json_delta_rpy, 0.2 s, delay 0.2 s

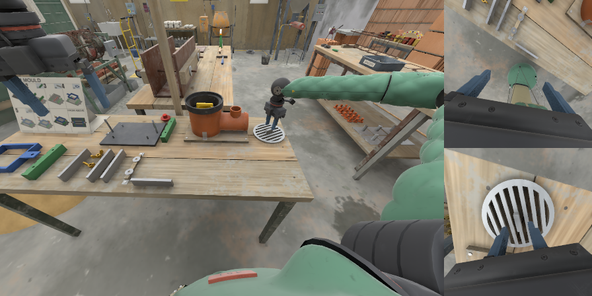R 711 -485 63, 0 0 -100, -99 -14 0, 41. L 519 198 388, 0 0 -100, 0 -100 0, 110. Camera 139 -26 549, 68 -21 -70, -29 -96 0

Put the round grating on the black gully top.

{"right": {"position": {"x": -0.8, "y": 0.6, "z": -7.9}}, "left": {"position": {"x": 0.0, "y": -0.1, "z": 0.0}}}
